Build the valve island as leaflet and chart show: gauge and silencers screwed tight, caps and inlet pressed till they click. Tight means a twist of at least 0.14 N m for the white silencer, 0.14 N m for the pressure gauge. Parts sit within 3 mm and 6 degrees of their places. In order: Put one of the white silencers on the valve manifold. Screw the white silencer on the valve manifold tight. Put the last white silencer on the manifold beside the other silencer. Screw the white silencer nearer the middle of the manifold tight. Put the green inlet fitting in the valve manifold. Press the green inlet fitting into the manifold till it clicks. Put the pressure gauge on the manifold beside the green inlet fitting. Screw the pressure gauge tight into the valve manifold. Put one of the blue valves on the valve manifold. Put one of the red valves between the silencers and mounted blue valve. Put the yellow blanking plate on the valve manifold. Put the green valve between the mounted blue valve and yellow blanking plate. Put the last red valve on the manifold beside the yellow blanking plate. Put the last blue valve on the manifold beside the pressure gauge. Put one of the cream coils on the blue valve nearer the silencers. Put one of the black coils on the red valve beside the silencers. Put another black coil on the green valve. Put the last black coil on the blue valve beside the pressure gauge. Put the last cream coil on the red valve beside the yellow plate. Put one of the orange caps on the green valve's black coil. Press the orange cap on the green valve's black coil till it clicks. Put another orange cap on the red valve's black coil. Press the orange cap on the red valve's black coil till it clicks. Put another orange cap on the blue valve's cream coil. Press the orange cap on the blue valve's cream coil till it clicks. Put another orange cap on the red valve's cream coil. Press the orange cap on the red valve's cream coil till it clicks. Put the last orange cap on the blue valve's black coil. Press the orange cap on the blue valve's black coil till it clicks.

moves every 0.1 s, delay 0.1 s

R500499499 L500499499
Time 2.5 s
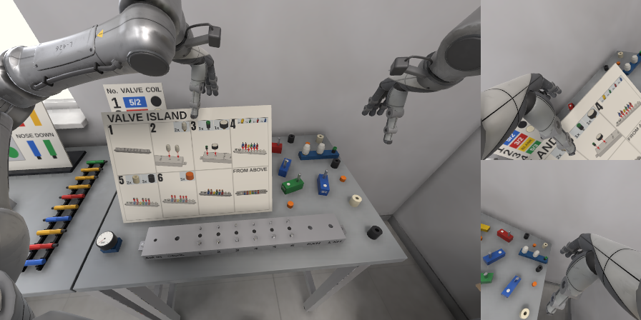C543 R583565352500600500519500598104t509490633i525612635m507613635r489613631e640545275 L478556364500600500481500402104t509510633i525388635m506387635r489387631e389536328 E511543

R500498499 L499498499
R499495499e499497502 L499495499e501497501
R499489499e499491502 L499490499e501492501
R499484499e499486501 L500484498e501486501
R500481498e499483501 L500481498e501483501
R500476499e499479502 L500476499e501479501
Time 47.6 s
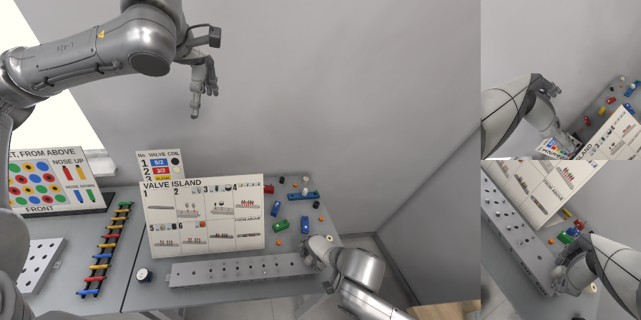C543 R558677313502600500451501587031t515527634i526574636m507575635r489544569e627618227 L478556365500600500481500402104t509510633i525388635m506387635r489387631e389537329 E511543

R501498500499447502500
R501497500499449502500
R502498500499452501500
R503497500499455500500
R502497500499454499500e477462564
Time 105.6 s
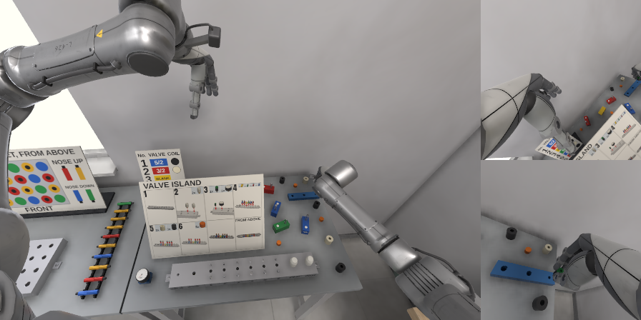C543 R586669387500600501526499597004t517540634i525560635m507560635r489544566e601620276 L478556364500600500481500402104t509510633i525388635m506387635r489387631e389536328 E511543

R476477457t502520492i498491496m499490495r500501497e510509478
R472486451t501520493r500501497
R469493448t501519493r500501497
R467497448t501519493
R466500449t501519493m500490495r500501498
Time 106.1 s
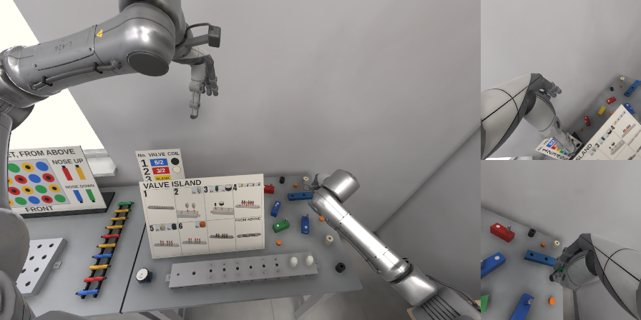C543 R573660365500600501526499597003t517540634i525559635m506560635r489545562e605626263 L478556364500600500481500402104t509510633i525388635m506387635r489387631e389536328 E511543

R464500451t501519493r500501499e491515477
R462499452t501519493e488515480
R460499454t501519493m499489495r500501500e484515483
R458500455498499500500t501519493e480515484
R455499457499496500500t501519493e480513487
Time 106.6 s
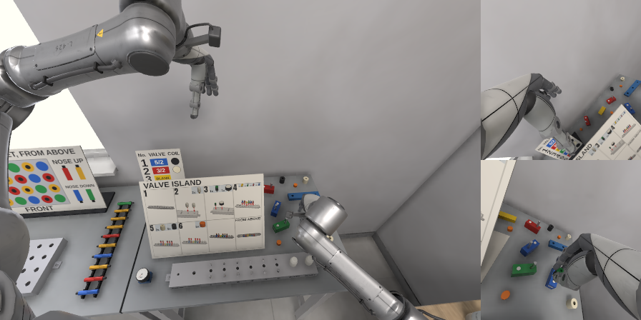C543 R554659341500600501526499597003t517540634i525559635m507560635r489546560e600634250 L478556364500600500481500402104t509510633i525388635m506387635r489387631e389536328 E511543

R453499460499491500500t501519493e483510489
R451499463499486500500t501519493i498491497e486508493
R450499465499483500500t501519493e487506497
R449499467499480500500t501519493e488505501
R447499470499478501500t500519493e488503506
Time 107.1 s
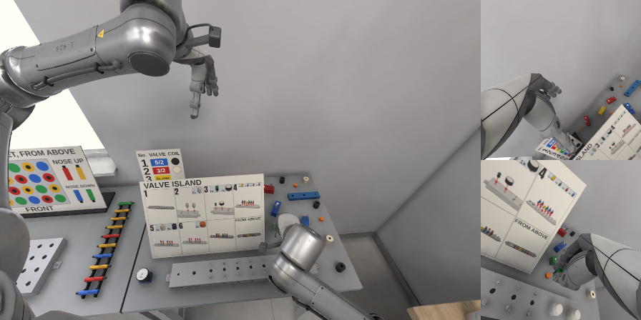C543 R530659323501600501506499600003t517540634i525559635m507560635r489547560e592640244 L478556364500600500481500402104t509510633i525388635m506387635r489387631e389536328 E511543

R445498473499476501500t500519493e487502511
R444499475499475501500t500519493e485500516
R443498479499474501500t500519493e484499521
R442498481499473501500t500519493e481497526
R442498484500472501500t500519493e479495530
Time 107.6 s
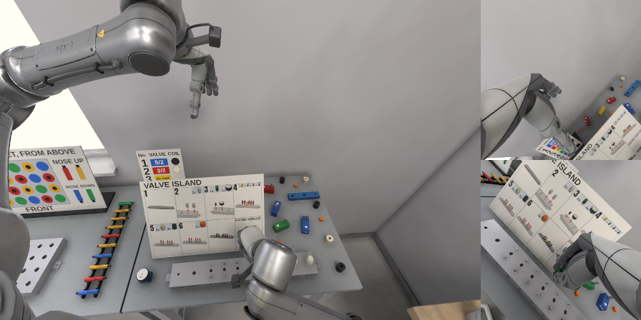C543 R502658311501600500464500593003t517540634i525559635m507560635r489547560e585641250 L478556364500600500481500402104t509510633i525388635m506387635r489387631e389536328 E511543

R441498487500472501500t500519493e476493532
R441498489499473501500t500519493e473491534
R440498491499473501500t500519493e470488536
R440500493500474501500t500519493e467487535
R440503494500475501500t500519493
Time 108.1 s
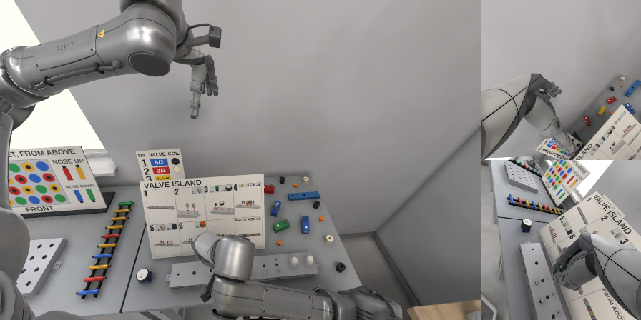C543 R472658306502600500425501566003t517540634i525559635m507560635r489547560e571637266 L478556364500600500481500402104t509510633i525388635m506387635r489387631e389536328 E511543

R445511495499477501500t500519493
R453519495499479501500t500518493
R466526496500481502500t500518493
R479530497500484502500t500518493m499489494
R491527499500489502500t500519493
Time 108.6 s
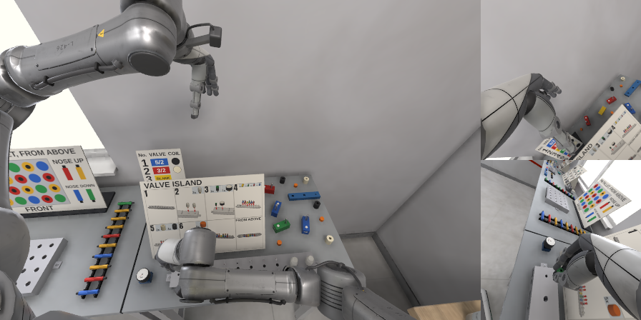C543 R448667305502600500406502534003t517540634i525559635m507560635r489547560e556631279 L478556364500600500481500402104t509510633i525388635m506387635r489387631e390536328 E511543

R497519499500494502500t500518493
R500511499500497501500t499518493
Rt499515494i498493497m500490495
Rt498512496i499495498m500492496
Rt498512496
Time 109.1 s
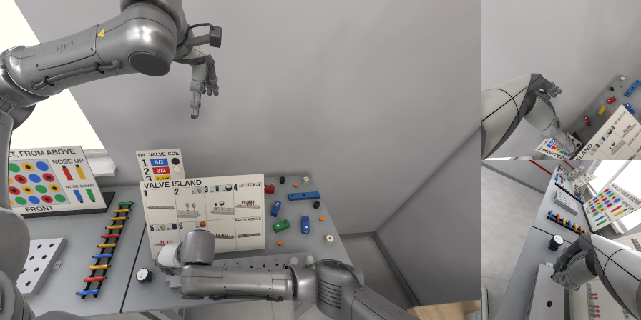C543 R446674305501600500403501526004t517540634i525559635m507560635r489547560e555630280 L478556364500600500481500402104t509510633i525388635m506387635r489387631e390536328 E511543

Rt498513496
Rt498513495
R501500499t498513495
R501502499t498513495
R501504499t498513496
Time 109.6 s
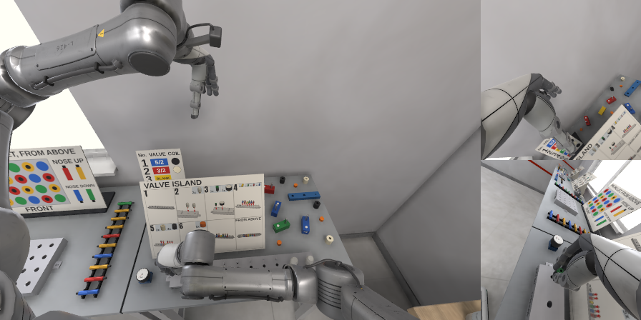C543 R446674305501600500403501526004t517539634i526559635m507560635r489547560e556630280 L478556364500600500481500402104t509510633i525388635m506387635r489387631e390536328 E511543

R501504498t498513496
R501504498t498513496
R501505499t498513496
R501505499t498513495
R501503498t498513496i498492497m499495498
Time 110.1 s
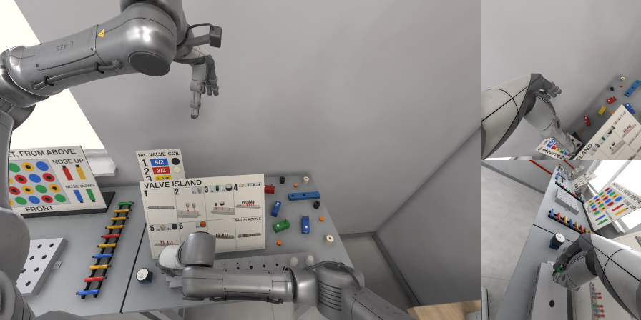C543 R447677305501600500403501526002t517540634i526562636m507556633r489547560e556631279 L478556364500600500481500402104t509510633i525388635m506387635r489387631e390536328 E511543

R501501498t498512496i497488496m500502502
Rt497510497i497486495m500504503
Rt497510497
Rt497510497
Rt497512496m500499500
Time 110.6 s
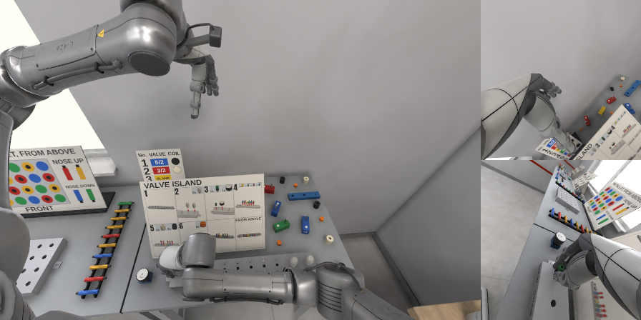C543 R447678305501600500403501526000t517543633i527562636m506555633r489547560e556631278 L478556364500600500481500402104t509510633i525388635m506387635r489387631e390536328 E511543

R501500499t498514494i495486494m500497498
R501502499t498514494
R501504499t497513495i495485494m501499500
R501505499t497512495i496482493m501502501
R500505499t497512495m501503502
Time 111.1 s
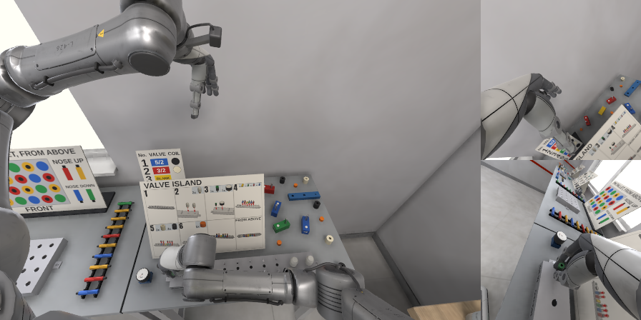C543 R447679305501600500403501526000t518544633i526563636m506551631r489547560e556631278 L478556364500600500481500402104t509510633i525388635m506387635r489387631e390536328 E511543

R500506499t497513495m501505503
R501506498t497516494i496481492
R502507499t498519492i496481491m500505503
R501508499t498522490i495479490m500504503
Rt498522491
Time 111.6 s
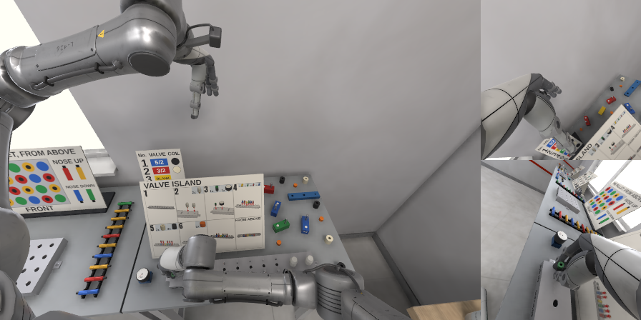C543 R446680305500600501403500526000t517543633i527561635m506551630r489547560e555632278 L478556364500600500481500402104t509510633i525388635m506387635r489387631e389537329 E511543

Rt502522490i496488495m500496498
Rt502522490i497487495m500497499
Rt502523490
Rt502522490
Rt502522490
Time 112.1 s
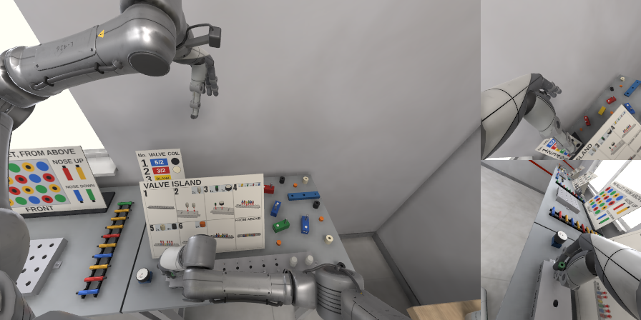C543 R446680305500600500403500526000t518544632i527560635m506550630r489547560e555632278 L478556365500600500481500402104t509510633i525388635m506387635r489387631e389537329 E511543

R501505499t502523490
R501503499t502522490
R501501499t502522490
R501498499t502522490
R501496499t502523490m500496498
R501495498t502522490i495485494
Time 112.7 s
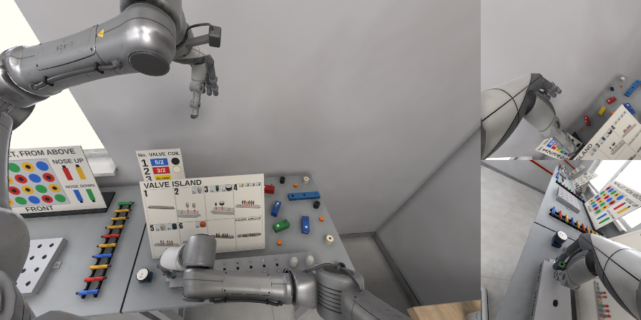C543 R447680305501600500403501526000t518545632i527561636m506551631r489547560e555631278 L478556364500600500481500402104t509510633i525388635m506387635r489387631e390536328 E511543

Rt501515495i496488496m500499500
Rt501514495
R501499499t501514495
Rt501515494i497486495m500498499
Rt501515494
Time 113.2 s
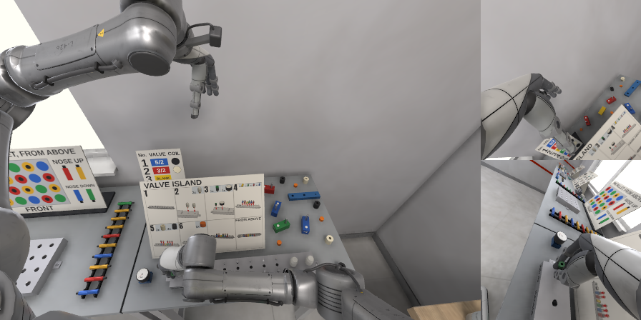C543 R447679305501600500403501526000t518546633i527562636m506551631r489547560e556631278 L478556364500600500481500402104t509510633i525388635m506387635r489387631e390536328 E511543

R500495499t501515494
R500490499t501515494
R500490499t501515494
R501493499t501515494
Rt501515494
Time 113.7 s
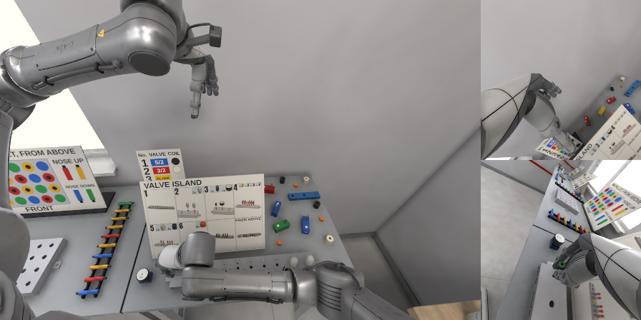C543 R447676305501600500403501526000t518546633i528562636m505551631r489547560e556631279 L478556364500600500481500402104t509510633i525388635m506387635r489387631e390536328 E511543

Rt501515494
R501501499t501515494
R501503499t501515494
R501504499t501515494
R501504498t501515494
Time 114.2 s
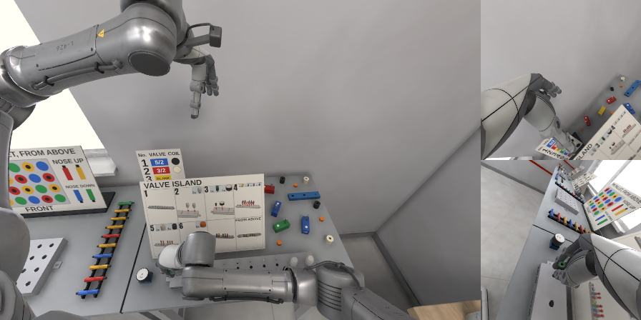C543 R447676305501600500403501526000t518546633i528562636m505551631r489547560e556631279 L478556364500600500481500402104t509510633i525388635m506387635r489387631e390536328 E511543

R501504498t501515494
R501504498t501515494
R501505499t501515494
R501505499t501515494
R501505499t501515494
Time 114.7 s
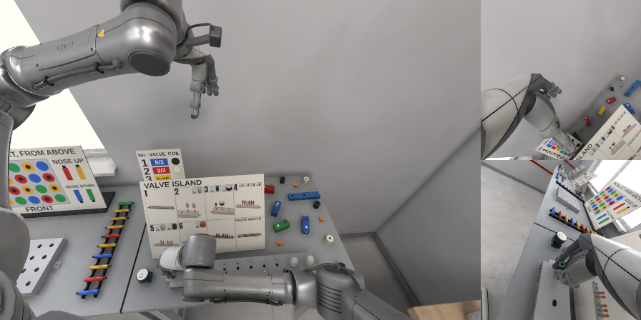C543 R447679305501600500403501526000t518546633i528562636m505551631r489547560e556631278 L478556364500600500481500402104t509510633i525388635m506387635r489387631e390536328 E511543

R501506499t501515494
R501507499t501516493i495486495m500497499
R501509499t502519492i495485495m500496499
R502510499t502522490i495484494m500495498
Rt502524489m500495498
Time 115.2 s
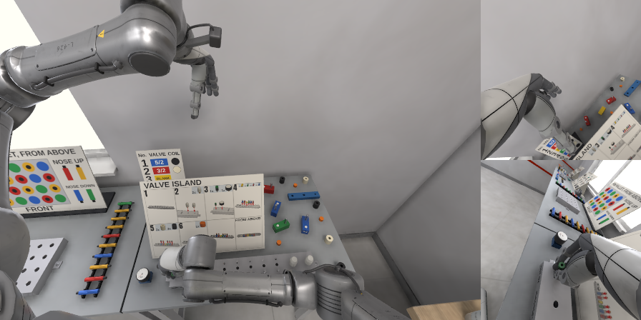C543 R446680305500600500403499526000t518545633i527560636m505549631r489547560e555632278 L478556364500600500481500402104t509510633i525388635m506387635r489387631e389537329 E511543

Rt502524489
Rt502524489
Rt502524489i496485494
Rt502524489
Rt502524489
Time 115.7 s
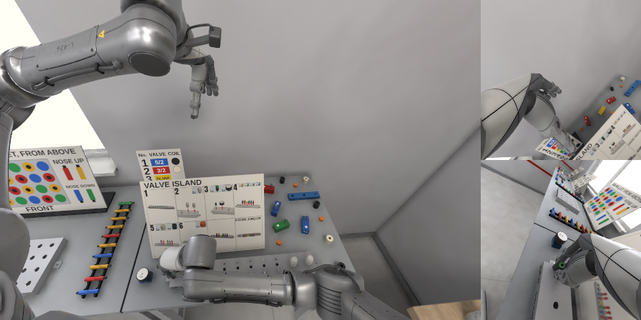C543 R446680305499600500403499526000t518545633i527559636m505549631r489547560e555632278 L478556365500600500481500402104t509510633i525388635m506387635r489387631e389537329 E511543

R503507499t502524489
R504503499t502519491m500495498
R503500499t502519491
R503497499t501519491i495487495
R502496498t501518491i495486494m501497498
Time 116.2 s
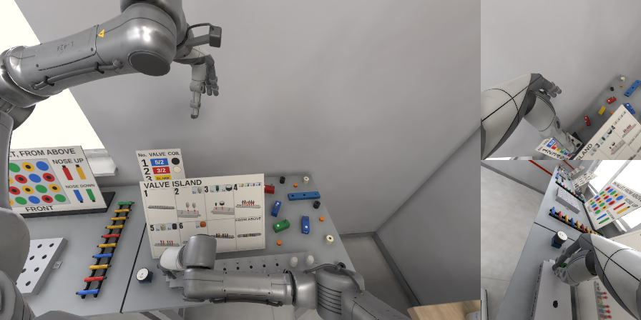C543 R446680305500600500403500526000t519552631i527557635m505547630r489547560e556632277 L478556364500600500481500402104t509510633i525388635m506387635r489387631e390536328 E511543

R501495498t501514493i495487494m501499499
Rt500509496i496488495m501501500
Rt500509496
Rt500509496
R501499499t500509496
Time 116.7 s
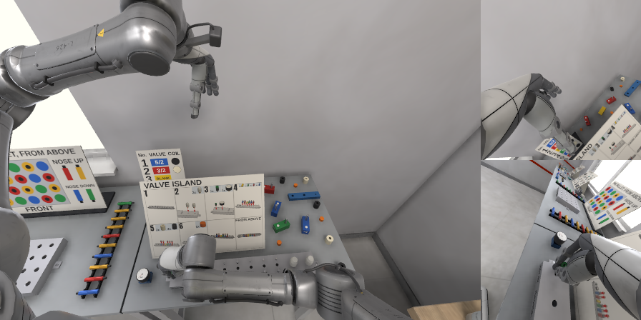C543 R447679305501600500403501526000t519553631i527560636m505548630r489547560e556631278 L478556364500600500481500402104t509510633i525388635m506387635r489387631e390536328 E511543

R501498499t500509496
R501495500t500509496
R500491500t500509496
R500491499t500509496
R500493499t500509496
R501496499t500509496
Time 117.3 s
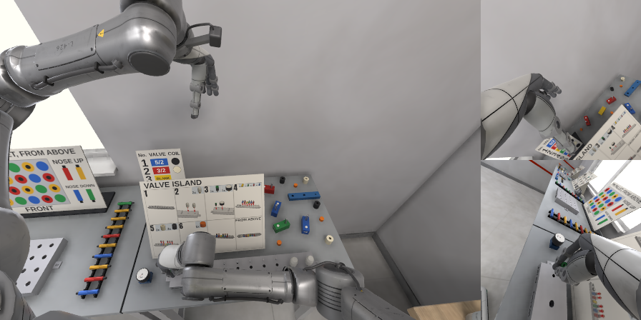C543 R447676305501600500403501526000t519553631i527560636m505548630r489547560e555631279 L478556364500600500481500402104t509510633i525388635m506387635r489387631e390536328 E511543

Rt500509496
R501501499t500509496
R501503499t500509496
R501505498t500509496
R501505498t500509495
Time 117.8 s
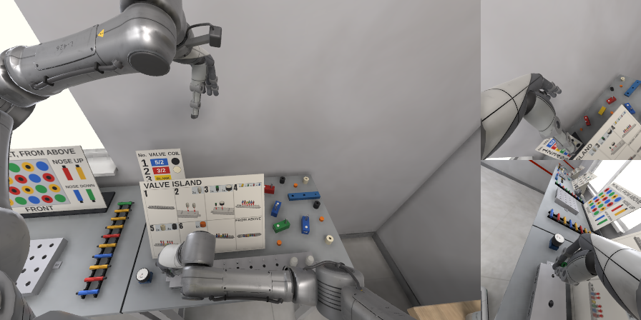C543 R447676305501600500403501526000t519553631i527560636m505548630r489547560e555631279 L478556364500600500481500402104t509510633i525388635m506387635r489387631e390536328 E511543

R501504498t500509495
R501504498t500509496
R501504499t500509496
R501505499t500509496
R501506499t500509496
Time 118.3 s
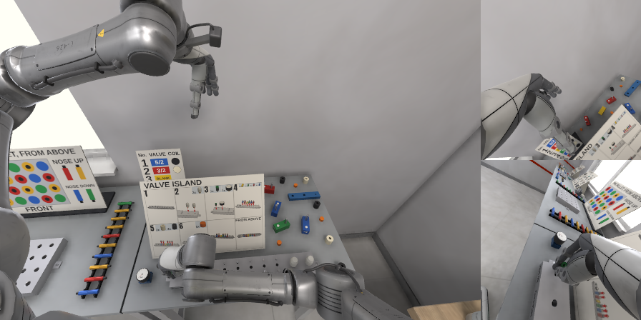C543 R447679305501600500403501526000t519553631i527560636m505547630r489547560e556631278 L478556364500600500481500402104t509510633i525388635m506387635r489387631e390536328 E511543

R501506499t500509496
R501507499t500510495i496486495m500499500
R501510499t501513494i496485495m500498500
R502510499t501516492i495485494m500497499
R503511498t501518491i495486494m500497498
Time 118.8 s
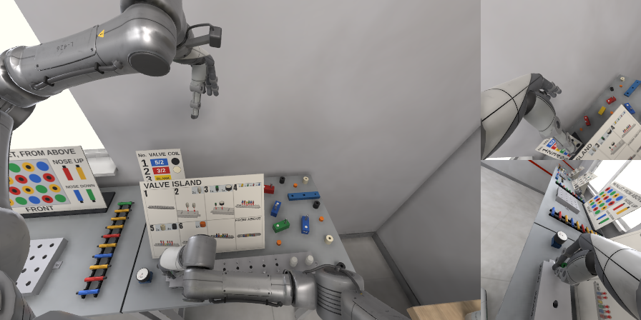C543 R446680305500600500403499526000t519552631i527557635m505547630r489547560e555632278 L478556364500600500481500402104t509510633i525388635m506387635r489387631e389536329 E511543

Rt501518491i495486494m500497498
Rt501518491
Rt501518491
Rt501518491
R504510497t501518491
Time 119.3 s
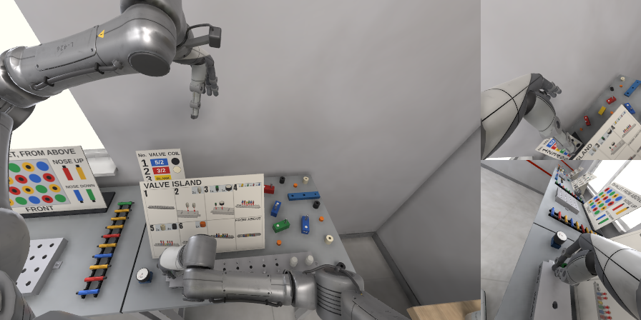C543 R446680305499600500403499526000t519552631i528556635m505546630r489547560e555632277 L478556365500600500481500402104t509510633i525388635m506387635r489387631e389537328 E511543

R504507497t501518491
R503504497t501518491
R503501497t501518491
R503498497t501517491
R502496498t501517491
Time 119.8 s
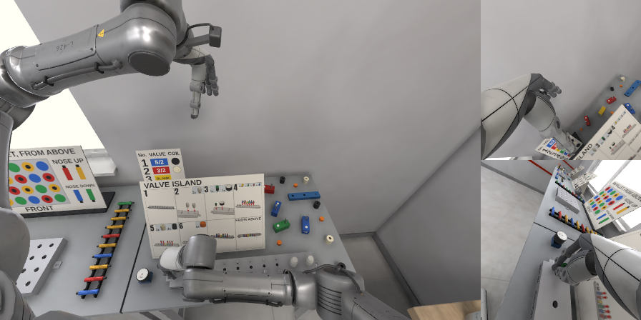C543 R447680305500600500403500526000t519553631i528557636m505546630r489547560e555632277 L478556364500600500481500402104t509510633i525388635m506387635r489387631e390536328 E511543

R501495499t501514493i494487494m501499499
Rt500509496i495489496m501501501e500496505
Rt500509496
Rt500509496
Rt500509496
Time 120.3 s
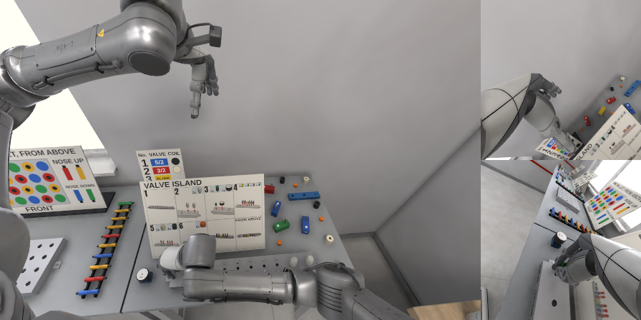C543 R447679305501600500403501526000t519553631i528559636m506547631r489547560e556631278 L478556364500600500481500402104t509510633i525388635m506387635r489387631e390536328 E511543

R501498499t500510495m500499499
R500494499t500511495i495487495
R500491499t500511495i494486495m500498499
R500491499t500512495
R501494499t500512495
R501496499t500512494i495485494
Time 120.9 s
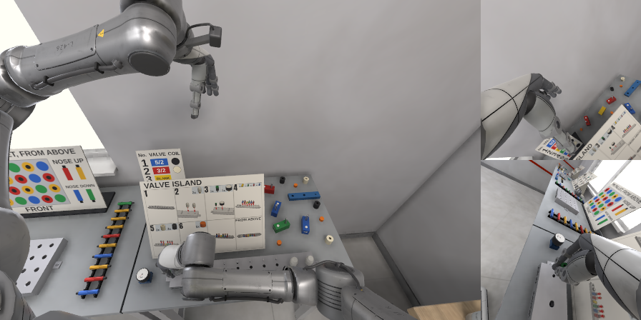C543 R447676305501600500403501526000t519553631i528560637m505547631r489547560e556630279 L478556364500600500481500402104t509510633i525388635m506387635r489387631e390536328 E511543

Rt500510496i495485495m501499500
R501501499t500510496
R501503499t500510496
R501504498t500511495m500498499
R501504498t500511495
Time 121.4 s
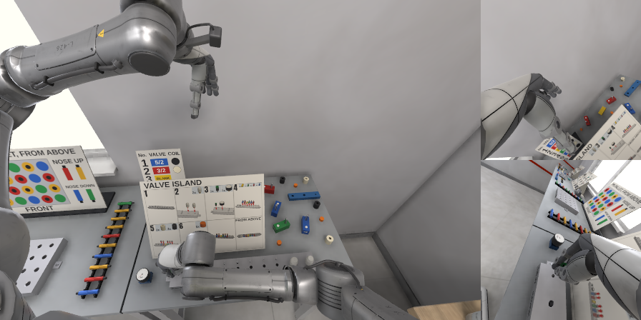C543 R447676305501600500403501526000t519553632i529561637m506547631r489547560e556630279 L478556364500600500481500402104t509510633i525388635m506387635r489387631e390536328 E511543

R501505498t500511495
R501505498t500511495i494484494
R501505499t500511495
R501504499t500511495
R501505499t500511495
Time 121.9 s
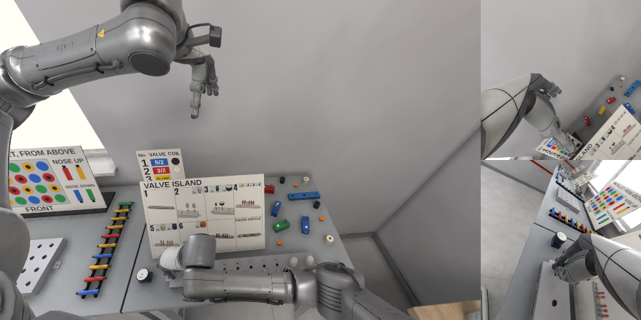C543 R447679305501600500403501526000t519553632i528560637m506547631r489547560e556631278 L478556364500600500481500402104t509510633i525388635m506387635r489387631e390536328 E511543

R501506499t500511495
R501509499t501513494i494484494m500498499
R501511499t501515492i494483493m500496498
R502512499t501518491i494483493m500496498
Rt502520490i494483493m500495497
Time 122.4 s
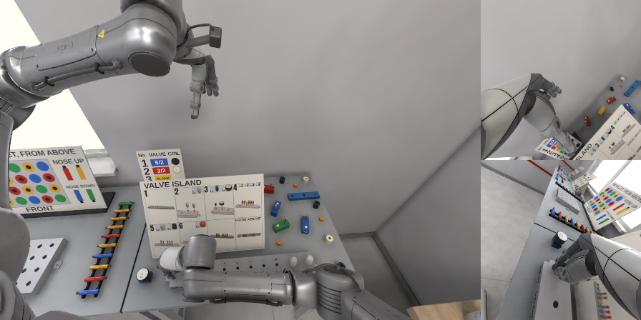C543 R446680305499600500403499526000t519552632i528558636m505546631r489547560e555632278 L478556364500600500481500402104t509510633i525388635m506387635r489387631e389537329 E511543

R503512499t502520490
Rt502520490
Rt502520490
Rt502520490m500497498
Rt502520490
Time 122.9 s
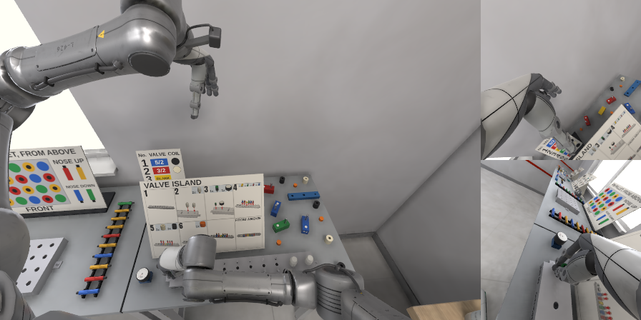C543 R445680305499600500403499526000t519552632i527557636m505544630r489547560e555632278 L478556365500600500481500402104t509510633i525388635m506387635r489387631e389537329 E511543

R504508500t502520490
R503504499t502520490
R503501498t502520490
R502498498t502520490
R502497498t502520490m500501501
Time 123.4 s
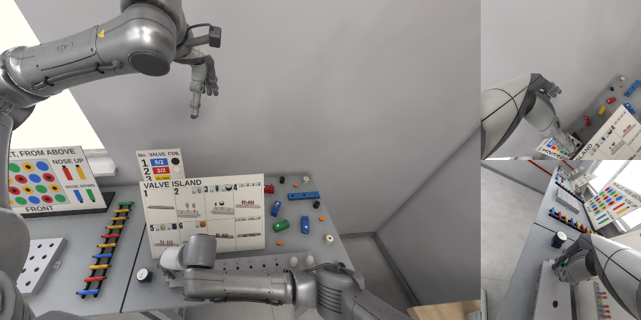C543 R446680305500600500403500526000t519552632i529559637m505541628r489547560e555631278 L478556365500600500481500402104t509510633i525388635m506387635r489387631e389536328 E511543

R501495499t502520490m501504503
Rt502520490i494480492m501506504
Rt500512494i495483493m501508505
Rt500512495i495484494m501508505
Rt500512495m501506504
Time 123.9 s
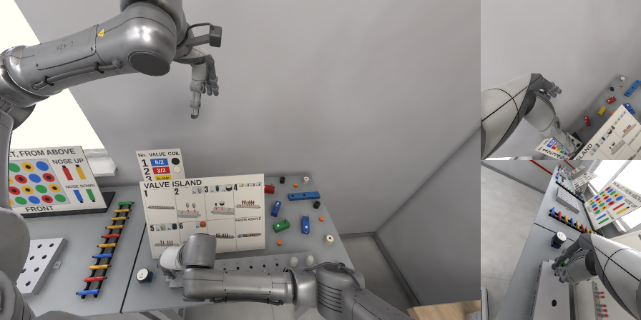C543 R447678305501600500403501526000t519552632i529559637m505540627r489547560e556631278 L478556364500600500481500402104t509510633i525388635m506387635r489387631e390536328 E511543

Rt500512494
R501496499t500512495
R501490499t501512495i493485495m501504503
R502482498t501512495
R503475498t501512495
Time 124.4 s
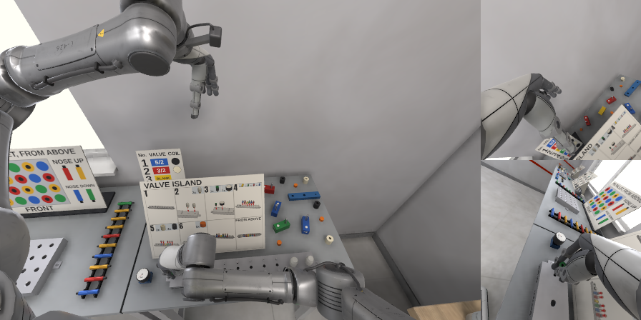C543 R447677305501600500403501526000t519552632i530560637m505541628r489547560e556631279 L478556364500600500481500402104t509510633i525388635m506387635r489387631e390536328 E511543

R510470498t501512495m501506504
R518469499t501514493i494481493
R530474499t501516492i493479492m501505503
R540481499t501519490i492477491m500504502
R548490498t502520490i492479492m500502501
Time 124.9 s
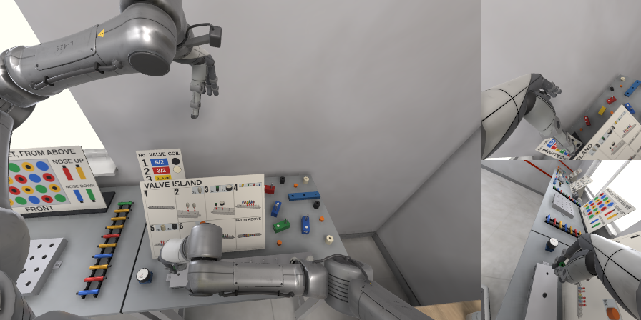C543 R454663304500600501403500526000t519552632i529561637m505540628r489547560e563628282 L478556364500600500481500402104t509510633i525388635m506387635r489387631e390536328 E511543

R552497498t501519490m501505503
R554501500t501518491m500511508
R554503502t500517491i497474489
R553503504t500518491i496476491m501509506
R553503507t500518491
